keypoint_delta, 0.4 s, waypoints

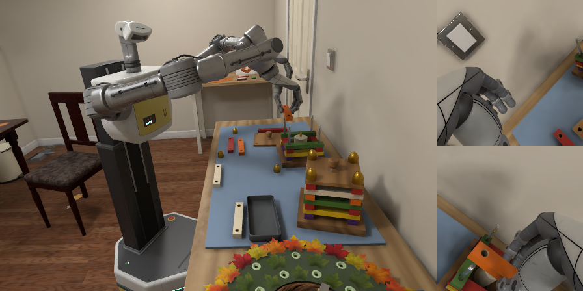R 236 345 1040, 0 100 -1, 100 0 -3, 19, tips 16 32 134, 25 67 135, 6 67 135, -12 66 132. L 259 298 1343, 0 100 0, -95 0 31, 60, tips 12 -13 134, 25 -89 136, 7 -89 136, -11 -89 132. Base. Camera 558, -3 42 91, 100 8 0

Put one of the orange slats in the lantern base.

R502544498513500500484500503t498520494i499488496m500494498r500498499 L500500500496500502505500499t500500500i500500500m500500500r500500500 B500500500
